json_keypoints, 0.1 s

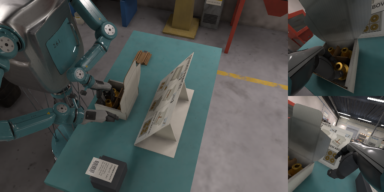R 411 -221 133, 33 44 -83, 93 0 37, 29, tips 15 17 124, 15 78 126, 6 43 74. L 330 -74 45, 17 -19 -97, -75 -66 0, 14, tips 15 -27 124, 15 -68 125, 7 -44 63. Base. Camera 727 -762 1057, -18 60 -78, 96 27 -1
{"right": {"points": [370.5, -273.4, 232.8, 388.1, -220.7, 123.7, 433.3, -220.8, 141.8], "thumb": [14.5, 16.9, 124.1], "index": [15.1, 77.5, 125.6], "middle": [5.7, 43.4, 74.1]}, "left": {"points": [309.2, -50.9, 161.3, 317.0, -85.6, 45.4, 342.8, -62.7, 45.4], "thumb": [15.1, -26.5, 124.4], "index": [14.8, -67.6, 124.9], "middle": [6.7, -44.4, 63.3]}, "base": [0.0, 0.0, 0.000]}

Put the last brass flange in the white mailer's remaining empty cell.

{"right": {"points": [370.3, -273.5, 233.0, 388.1, -220.8, 123.9, 433.0, -220.9, 141.9], "thumb": [14.6, 16.6, 124.1], "index": [15.0, 77.6, 125.6], "middle": [5.7, 43.5, 74.2]}, "left": {"points": [309.6, -50.8, 156.5, 318.2, -84.6, 40.6, 342.2, -63.2, 40.6], "thumb": [15.1, -25.5, 124.4], "index": [14.8, -68.7, 124.9], "middle": [6.7, -43.9, 63.9]}}
